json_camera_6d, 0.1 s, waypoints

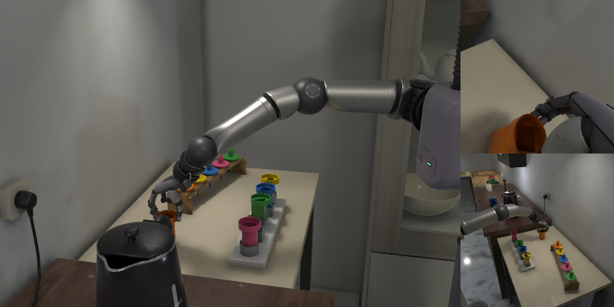R -158 154 1273, 2 94 35, -92 -12 37, 48, tips 13 8 105, 20 68 105, 6 68 105, -8 34 55. Base. Camera 658, -2 -94 -34
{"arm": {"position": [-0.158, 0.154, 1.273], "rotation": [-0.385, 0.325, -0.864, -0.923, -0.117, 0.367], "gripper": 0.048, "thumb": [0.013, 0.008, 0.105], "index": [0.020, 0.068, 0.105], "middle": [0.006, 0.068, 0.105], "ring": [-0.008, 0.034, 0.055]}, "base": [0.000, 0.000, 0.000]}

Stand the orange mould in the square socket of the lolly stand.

{"arm": {"position": [-0.155, 0.148, 1.271], "rotation": [-0.385, 0.325, -0.864, -0.923, -0.116, 0.367], "gripper": 0.032, "thumb": [0.014, 0.024, 0.104], "index": [0.019, 0.061, 0.105], "middle": [0.006, 0.062, 0.104], "ring": [-0.008, 0.034, 0.052]}, "base": [0.000, 0.000, 0.000]}
